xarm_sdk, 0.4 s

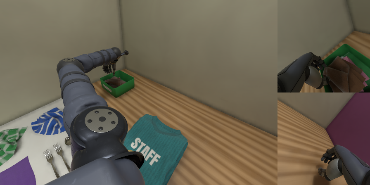R 419 -320 72, 25 -4 -97, 96 -13 26, 22, tips 15 28 124, 21 66 125, 4 66 125, -12 66 121, -28 68 110. L 250 866 176, -1 7 -100, 27 -96 -7, 31, tips 15 -24 125, 21 -69 125, 4 -70 125, -12 -70 121, -27 -71 109. Base. Head 63 39. Camera 89 76 601, 35 69 -63, 89 -45 0
right.set_servo_cartesian([418.9, -320.1, 72.2, 165.2, 0.2, 82.0])
right.set_gripper_position(198)
right.move_thumb(14.8, 28.3, 124.1)
right.move_index(20.5, 65.6, 125.3)
right.move_middle(4.2, 65.6, 125.1)
right.move_ring(-12.3, 65.6, 121.4)
right.move_little(-27.7, 67.6, 109.6)
left.set_servo_cartesian([250.1, 865.7, 176.5, -175.7, -0.4, 15.9])
left.set_gripper_position(270)
left.move_thumb(15.4, -23.9, 124.6)
left.move_index(21.0, -69.2, 125.3)
left.move_middle(3.7, -69.7, 125.0)
left.move_ring(-12.4, -69.7, 121.5)
left.move_little(-27.3, -71.4, 109.5)
base.move(0.0, 0.0, 0.0)
head.move(63.0, 39.0)

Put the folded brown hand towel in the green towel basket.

right.set_servo_cartesian([419.0, -320.2, 72.4, 165.2, 0.2, 82.0])
right.move_thumb(14.9, 27.6, 124.0)
right.move_index(20.6, 65.6, 125.3)
right.move_middle(4.3, 65.9, 125.2)
right.move_ring(-12.9, 65.7, 121.1)
right.move_little(-27.7, 67.7, 109.6)
left.set_servo_cartesian([259.4, 861.4, 160.7, -174.5, -0.2, 0.8])
left.set_gripper_position(269)
left.move_thumb(15.4, -24.0, 124.6)
left.move_index(20.8, -69.7, 125.3)
left.move_middle(3.7, -69.6, 125.0)
left.move_ring(-12.2, -69.3, 121.4)
left.move_little(-27.3, -71.6, 109.5)
